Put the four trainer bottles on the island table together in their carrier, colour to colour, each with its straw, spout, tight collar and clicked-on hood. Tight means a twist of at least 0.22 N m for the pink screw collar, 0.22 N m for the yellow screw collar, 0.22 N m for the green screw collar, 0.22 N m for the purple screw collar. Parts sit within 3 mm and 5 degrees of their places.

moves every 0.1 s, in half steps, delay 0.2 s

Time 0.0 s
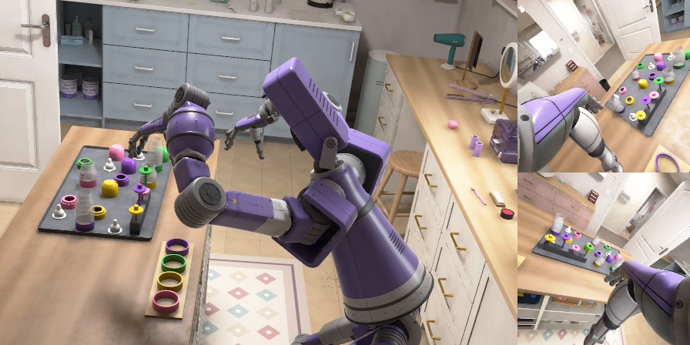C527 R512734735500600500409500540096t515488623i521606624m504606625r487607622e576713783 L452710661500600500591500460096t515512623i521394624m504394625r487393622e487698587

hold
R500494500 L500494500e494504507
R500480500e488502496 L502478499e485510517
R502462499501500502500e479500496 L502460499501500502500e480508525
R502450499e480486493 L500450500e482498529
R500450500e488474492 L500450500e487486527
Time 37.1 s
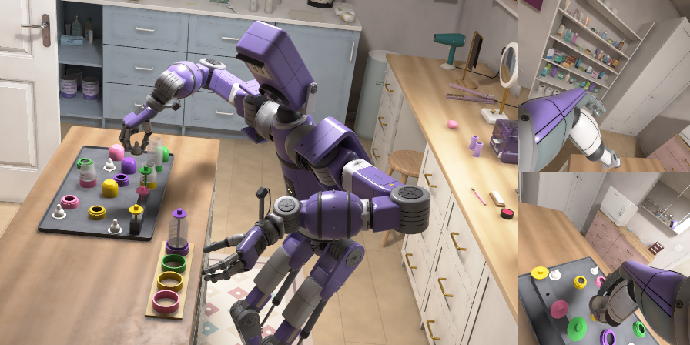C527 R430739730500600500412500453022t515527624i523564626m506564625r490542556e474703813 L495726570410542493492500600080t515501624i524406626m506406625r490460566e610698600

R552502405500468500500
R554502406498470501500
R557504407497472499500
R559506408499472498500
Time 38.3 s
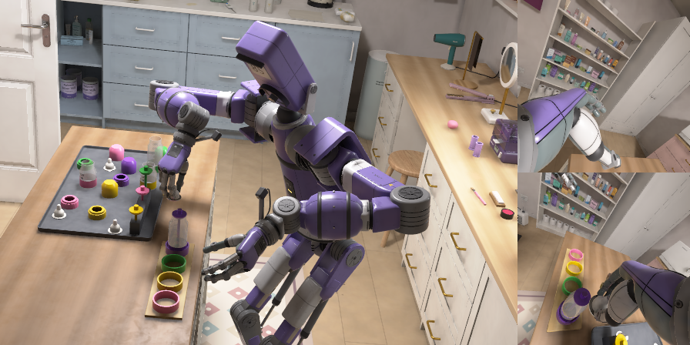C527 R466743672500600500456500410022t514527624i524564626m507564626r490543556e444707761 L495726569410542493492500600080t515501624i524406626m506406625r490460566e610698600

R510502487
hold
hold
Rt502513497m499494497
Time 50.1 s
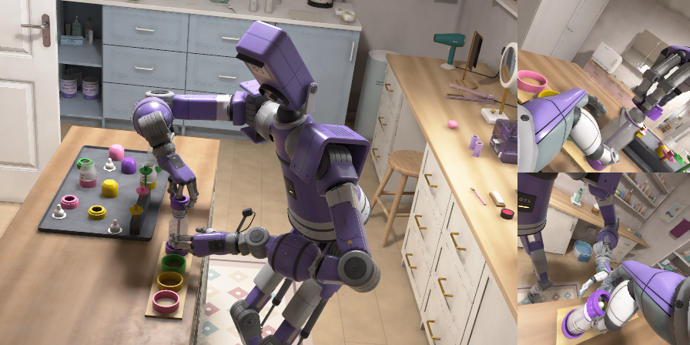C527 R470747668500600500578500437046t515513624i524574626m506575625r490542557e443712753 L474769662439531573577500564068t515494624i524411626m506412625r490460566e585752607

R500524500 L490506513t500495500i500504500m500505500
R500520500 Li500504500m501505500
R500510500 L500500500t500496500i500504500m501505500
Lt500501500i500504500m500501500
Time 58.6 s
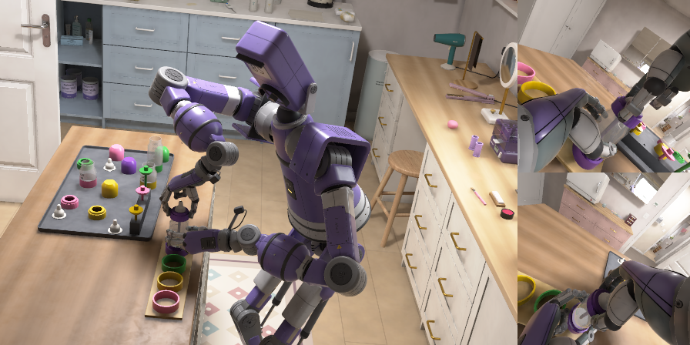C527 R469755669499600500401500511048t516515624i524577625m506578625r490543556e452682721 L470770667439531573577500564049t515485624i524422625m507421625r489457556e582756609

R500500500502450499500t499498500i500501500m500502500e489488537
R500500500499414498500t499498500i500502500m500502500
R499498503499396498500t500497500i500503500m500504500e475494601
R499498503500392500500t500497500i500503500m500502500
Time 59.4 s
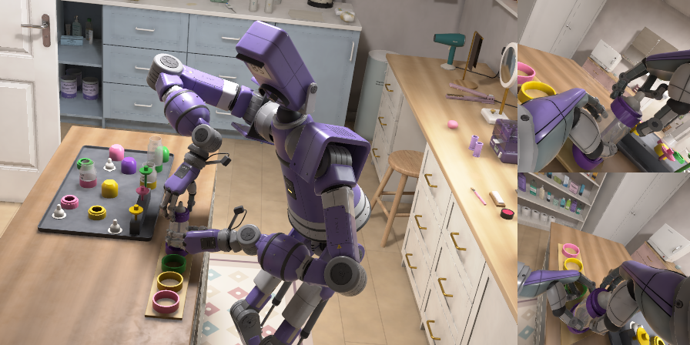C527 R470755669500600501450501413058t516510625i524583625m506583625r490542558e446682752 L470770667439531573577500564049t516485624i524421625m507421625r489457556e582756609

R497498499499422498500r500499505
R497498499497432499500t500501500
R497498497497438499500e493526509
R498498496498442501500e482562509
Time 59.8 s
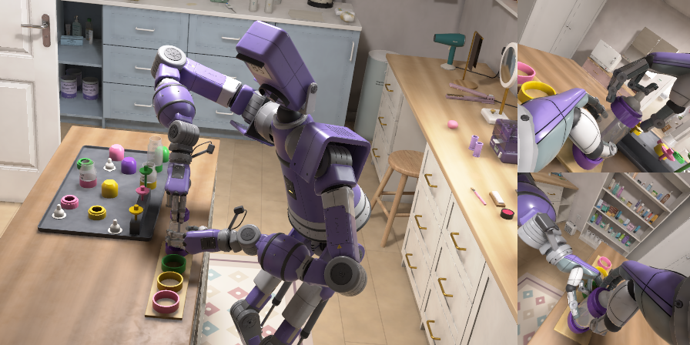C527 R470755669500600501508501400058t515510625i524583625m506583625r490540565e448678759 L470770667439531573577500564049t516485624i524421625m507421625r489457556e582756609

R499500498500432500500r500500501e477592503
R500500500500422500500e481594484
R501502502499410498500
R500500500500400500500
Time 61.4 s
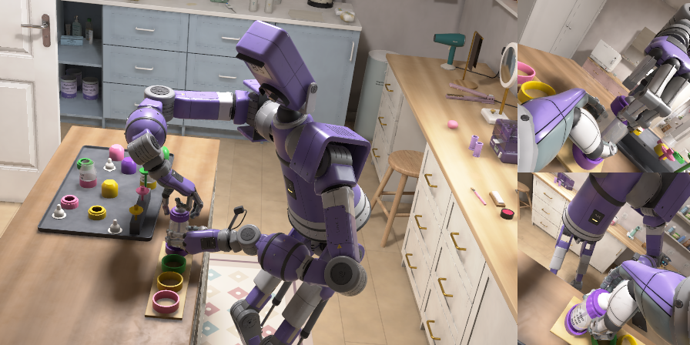C527 R470754669500600500600500501055t515511625i523581625m506581625r490540566e444702737 L470770667439531573577500564049t516485624i524421625m507421625r489457556e582755609

R500500500500550500500t500499500i500495500m500501500
R500500500500588500500t500501500i500499500m500499500e492486581
R499502503500606500500t501509499i500497500m500496499r500500499
R498500501500606500500t502518497i499494499m500492498r500500497
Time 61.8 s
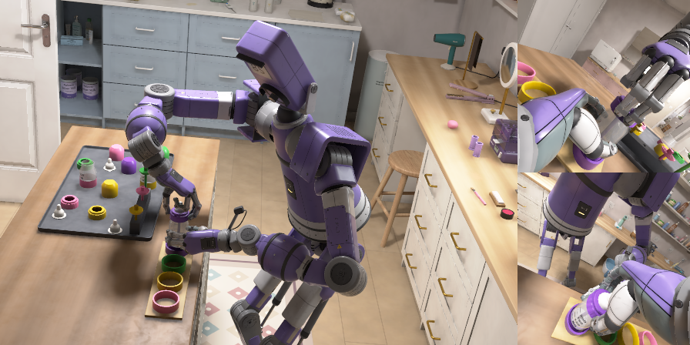C527 R469755669499600501590501456051t514513625i524577625m506579625r490540566e443701746 L470770667439531573577500564049t516485624i524421625m506421625r489457556e582755609

R500500500497594499500t502521497i499491499m500490498e508456566
R500500500497584499500t502519497i499490499r500500497
R500500500500578500500t502520496i499488498m500488497r500500497e511442526
R500500500500574500500
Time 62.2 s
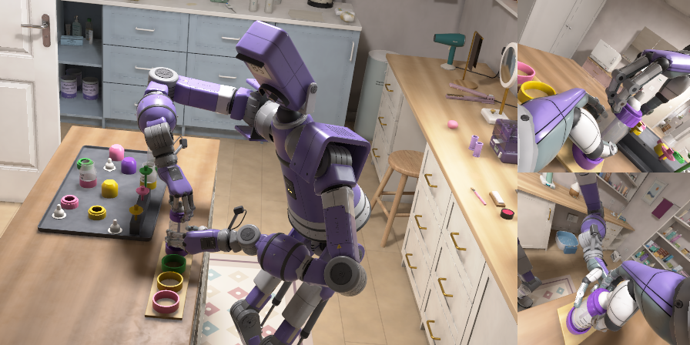C527 R469755669500600500548500412047t515516624i524578625m506579625r490540563e444692760 L470770667439531573577500564049t516485624i524421625m506421625r489457556e582756608

R503500501500570500500r500500497e501492508
R503500501500574500500m499489498r500501497e494526502 Le498500501
R498500501500582500500 Lt503463489i498518497m499517496
R497500499498590501500
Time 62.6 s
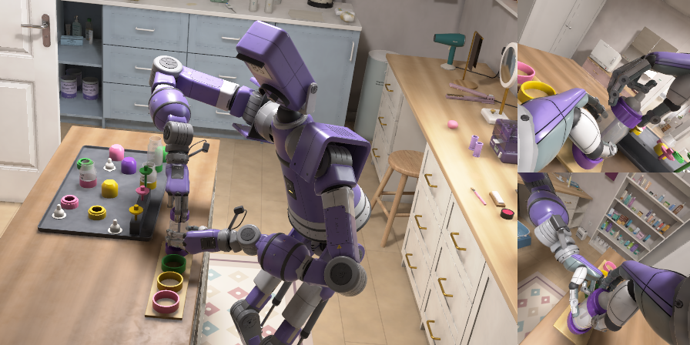C527 R470755669500600501488501401047t515516624i525577625m506578625r490541559e445689761 L470770667439531573577500564049t516485624i524421625m507421625r489457556e582756609

R499500498498596501500r500501498
R502500499500606500500e499496403
R500500500503608501500
R500500500503612501500i498489498r500501499e516500377
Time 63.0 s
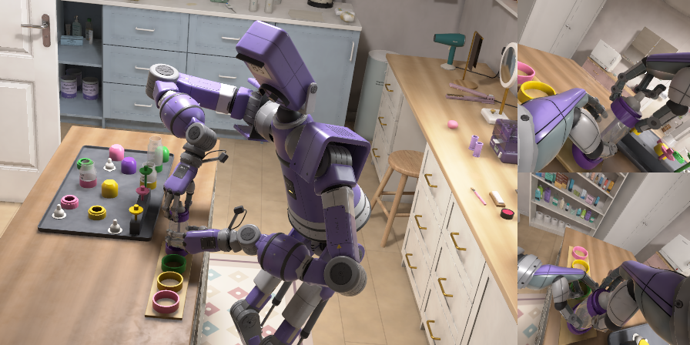C527 R470755669501600499432500427047t515516624i524577625m506578625r490542557e444691749 L470770667439531573577500564049t515485624i524421625m506421625r489457556e582756608

R502500499503610501500e527486383
R503500501503606501500e542452392
R503500501503578501500e540448425
R503500501503536501500
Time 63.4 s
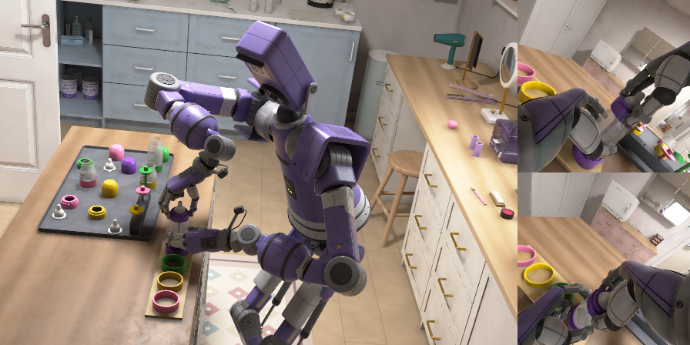C527 R469755668500600499400500499047t515516624i524577625m506578625r490543556e449686725 L470770667439531573577500564049t515485624i524421625m506421625r489457556e582755608

hold
hold
R501498502502496499500t502518497i499490499m501490498
R500498500502492499500t501508499i499495499m500495499
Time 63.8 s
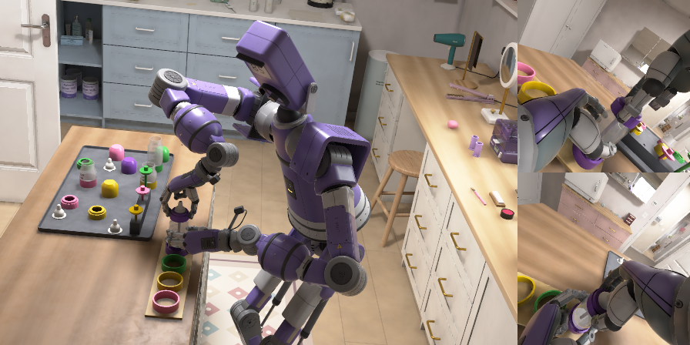C527 R469755669499600500401499515047t515516624i524577625m506578625r490543556e452683720 L470770667439531573577500564049t515485624i524421625m506421625r489457556e582755609

R500500500499490498500t499500500i500501500m499500500
R500500500499484498500t499499500m499501500
R501498502500450500500t499499500i500502500m500502500
R500498500500412500500t499498500i500502500m501502500e480486573
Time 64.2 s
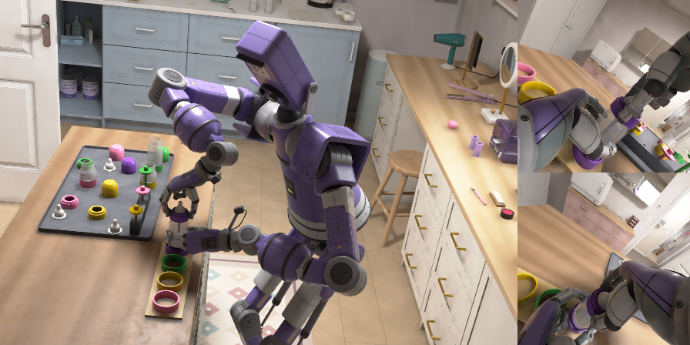C527 R469755668500600500400500507050t516514624i524579625m505579625r490543556e451683722 L470770667439531573577500564049t515485624i524421625m506421625r489457556e582755609

R501500502500394500500t499496500i500503500m500504500
R499500503500392500500i500503500m500502500e478500613
R500500500499390498500i500502500r500499501
R500498500499392498500r500499504e492508612
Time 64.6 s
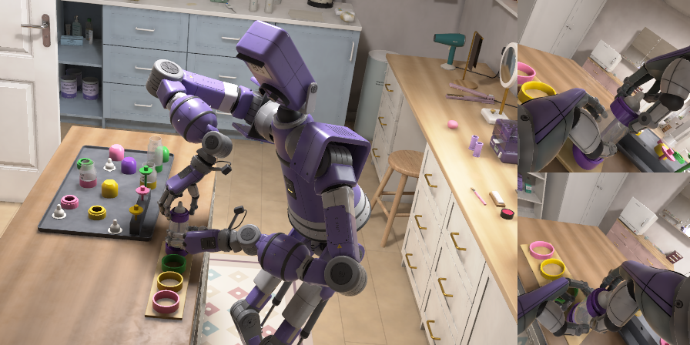C527 R470755669500600501420500440057t515511624i524582625m505583625r490543556e447682741 L470770667439531573577500564049t515485624i524421625m506421625r489457556e582755608

R498498501499400498500t500501500m501500500r500498506e504492583
R498500501499412498500t500501500r500498506e510480550
R500500500499422498500r500499505
R497498499497430499500r500500504
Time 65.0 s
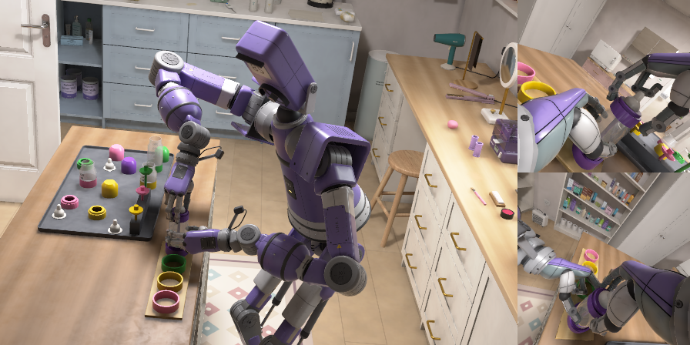C527 R470755669500600501488501401057t515511624i524583625m506583625r490540562e447680758 L470770667439531573577500564049t515485624i524421625m506421625r489457556e582755608

R497498497497436499500e497512508
R497500497498438501500e485552506
R499500498500430500500e477592503
R500500500500420500500e479602487
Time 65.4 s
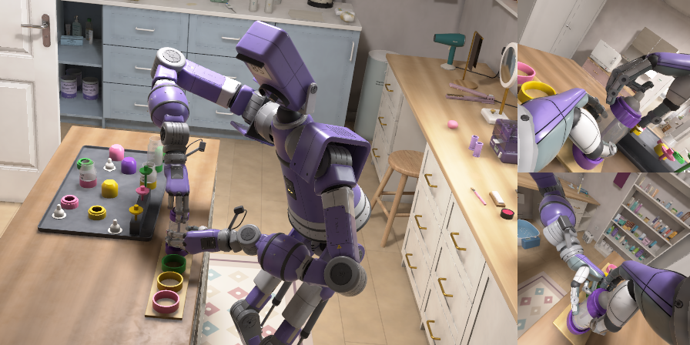C527 R470755668499600500531500405057t515511624i524583625m506583625r490540566e446684760 L470770667439531573577500564049t515485624i524421625m506421625r489457556e582755608

R501502502499410498500
R500500500500400500500
R499500498500394500500
R501500497500392500500e504514401
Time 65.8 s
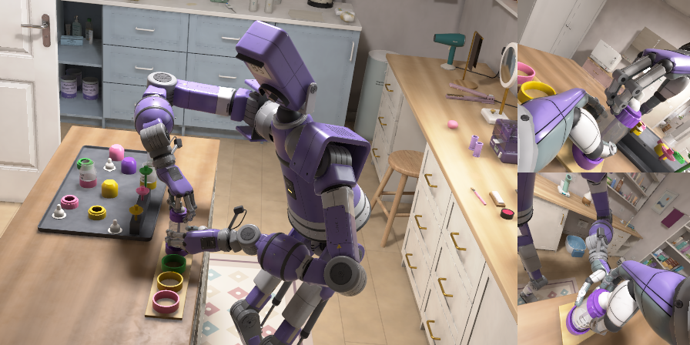C527 R469755669500600500583500444057t515511624i524583625m506583625r490540566e443701752 L470770667439531573577500564049t515485624i524421625m506421625r489457556e582755608

R502502499503408501500
R500500500501448502500
R500500500
hold
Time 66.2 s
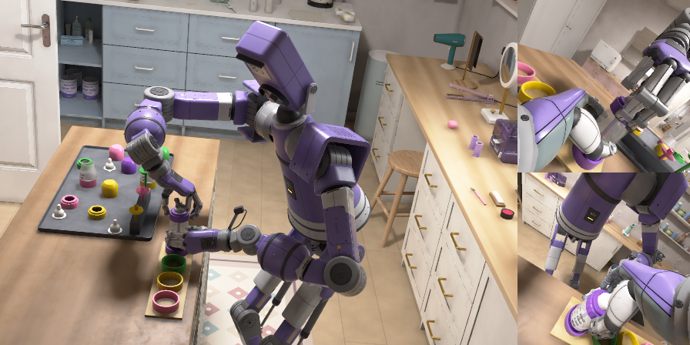C527 R470755668501600499600499502057t515511624i524583625m506583625r490540566e444704737 L470770667439531573577500564049t516485624i524421625m506421625r489457556e582756608

Lt502464489m500518496
Rt500505500i500495500m500495500
R500500500501504502500
R500500500501506502500t500505500i500495500m500495500
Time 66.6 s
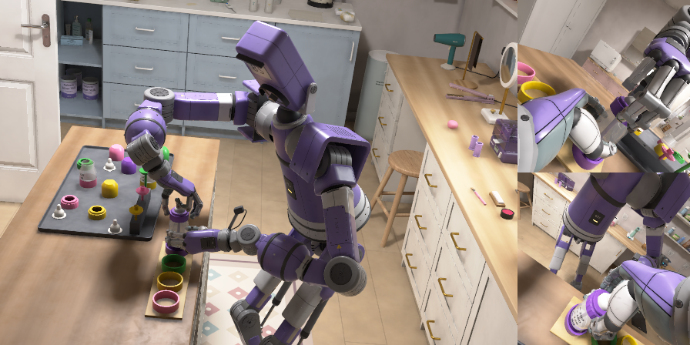C527 R470755669501600500600499503056t515511624i524582625m506582625r490540566e444703736 L470770667439531573577500564049t515485624i524421625m506421625r489457556e582756608

R500500500500506500500t500499500i500495500m500495500
R500500500500522500500i500495500m500500499
R498502501500562500500t500503500i500499500m500499500e493492557
R498502501500594500500t501513499i499498500m500496499r500500499
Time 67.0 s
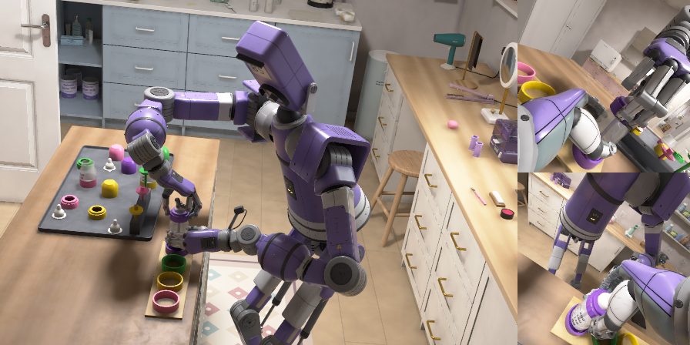C527 R470755668500600500600500494051t515511624i524576625m506578625r490540566e444703739 L470770667439531573577500564049t515485624i524421626m506421626r489457556e582755608

R498500501500608500500t502521497i499495499m500492498r500500497e498478590
R498500501500604500500t502521496i499491498m500489497
R499500498497594499500t502521496i499489498m500488497r500500497e508454562
R500500500498584501500m499487497r500500497
